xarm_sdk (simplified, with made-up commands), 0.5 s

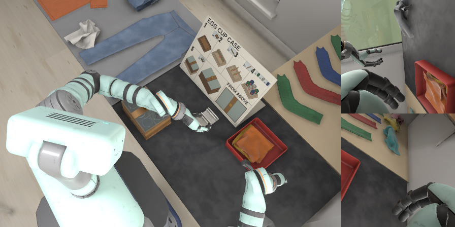R 504 -243 178, 0 0 -100, 93 -36 0, 40, tips 12 13 104, 18 66 105, 3 66 105. L 450 80 203, 77 -3 -64, 3 100 0, 37, tips 13 -15 104, 18 -64 105, 3 -64 105. Base. Camera 87 -229 1228, 24 36 -90, 82 -57 0
right.set_servo_cartesian([504.4, -243.0, 177.8, 179.8, 0.1, 68.9])
right.set_gripper_position(424)
right.move_thumb(12.3, 13.1, 104.3)
right.move_index(18.0, 65.8, 105.4)
right.move_middle(3.1, 66.1, 105.4)
left.set_servo_cartesian([449.7, 79.6, 203.2, -179.6, 50.1, 178.6])
left.set_gripper_position(391)
left.move_thumb(12.7, -14.5, 104.3)
left.move_index(17.8, -64.3, 105.5)
left.move_middle(3.2, -64.2, 105.4)
base.move(0.0, 0.0, 0.0)

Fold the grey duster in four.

right.set_servo_cartesian([484.0, -263.0, 155.2, 179.7, 0.4, 48.5])
right.set_gripper_position(447)
right.move_thumb(12.3, 12.3, 104.3)
right.move_index(18.1, 67.0, 105.4)
right.move_middle(3.1, 67.3, 105.4)
left.set_servo_cartesian([449.4, 79.5, 203.6, -179.6, 50.1, 178.6])
left.move_thumb(12.7, -14.3, 104.3)
left.move_index(17.8, -63.5, 105.5)
left.move_middle(3.3, -64.2, 105.4)
base.move(0.0, 0.2, 0.0)
